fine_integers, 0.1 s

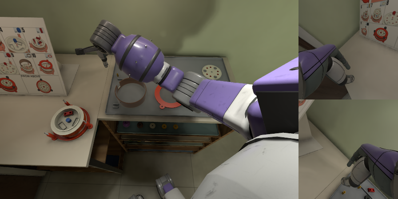R 618 -84 100, 11 8 -99, 98 -16 9, 22, tips 15 21 124, 15 72 125, 6 43 74, -10 40 66. L 511 364 133, 0 0 -100, -71 -71 0, 9, tips 15 -29 124, 15 -64 125, 7 -43 74, -10 -40 66. Base. Head -29 60. Camera 130 -33 533, 44 -25 -86, -49 -87 0
61796,-8377,10031,23792,20290,2081,2196,1482,2095,12424,1533,7248,12517,623,4334,7382,-1034,4019,6557,51138,36387,13332,-29026,12011,-24,945,1483,-2908,12399,1519,-6397,12544,672,-4311,7375,-991,-4000,6599,0,0,0,-5097,10408

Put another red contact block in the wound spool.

61639,-11501,9553,25902,17246,3288,2201,1498,2096,12434,1464,7204,12515,659,4304,7355,-1032,4019,6567,51115,36395,13346,-28992,12029,5,893,1493,-2902,12398,1518,-6353,12541,666,-4318,7356,-991,-4002,6583,4,8,0,-5106,10396
